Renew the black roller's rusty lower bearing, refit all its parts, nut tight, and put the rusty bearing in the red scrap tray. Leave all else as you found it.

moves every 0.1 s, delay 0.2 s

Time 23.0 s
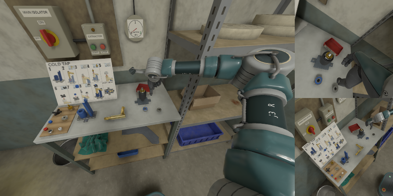C542 R504593375500600499513501599046t515516625i523577625m507577625r490540565l478539559e576532313

R475497519
R481498514
R488499508
hold
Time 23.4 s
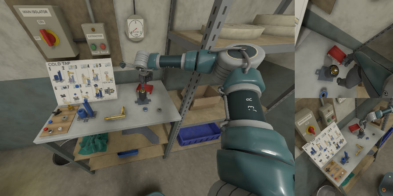C542 R492591385500600499513501599046t515516625i523577625m507577625r490540566l478539559e562531319

R499499499
hold
hold
hold
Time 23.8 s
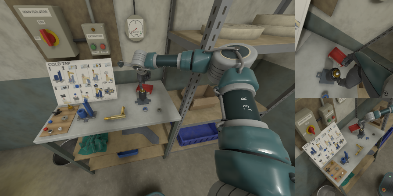C542 R490591387500600500513500599046t515516625i523577625m507577625r490540566l478539559e559531321

hold
R499507499t500503500i500498500m500498500
R499516499t500510499i500496500m499495499
R499521499t500502500i500499500m500498500
R499520499i500499500
R499517499m500501500
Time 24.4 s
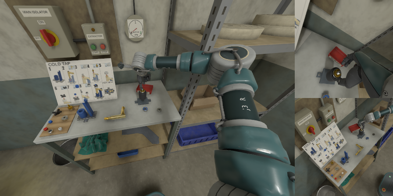C542 R490594387500600500513500599041t515520624i523575625m507575625r490540566l478539559e559532321

R500513499
hold
hold
R499499498
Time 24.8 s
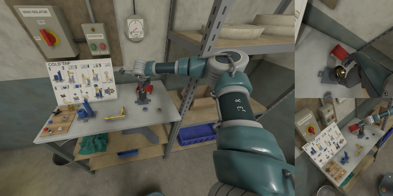C542 R490601387500600500513500599041t515519625i523574625m506575625r490540566l478539559e558536322

hold
Rt500504500i500498500m500498500
Rt500506500i500496500m500495500
hold
Rt500505499i500496500m500495500
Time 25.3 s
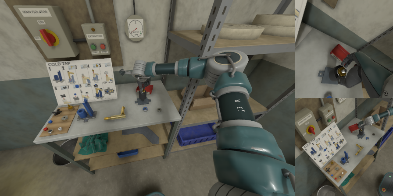C542 R490602387500600500513500599038t515521625i523573625m506574625r490540566l478539559e558536322

Rt500500499i500496500m500496500
Ri500496500m500496500
Rt500499500i500496500m500498500
Rt500499500i500496500m500501500
